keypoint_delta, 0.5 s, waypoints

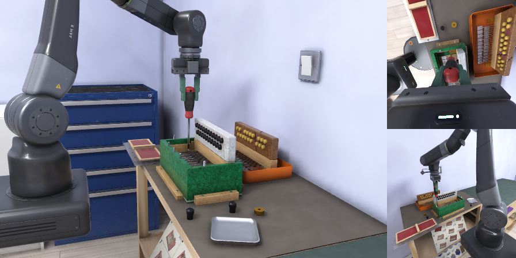R -10 150 1076, 0 100 0, 97 0 24, 31. Base. Camera 387, 0 23 97, 100 -1 0

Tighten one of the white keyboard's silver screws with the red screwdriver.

R502504502530500474468501525 B500499500
